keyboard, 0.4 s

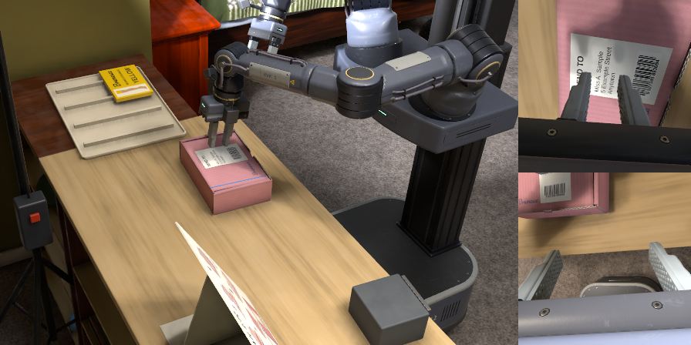R 34 956 1704, -26 85 -46, -47 31 83, 90. L -55 1046 1488, -14 99 -6, 88 15 44, 27. Base. Camera 1870, 3 61 79, 100 -4 0

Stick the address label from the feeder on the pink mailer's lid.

L> a15 f32 s6 i3 l7
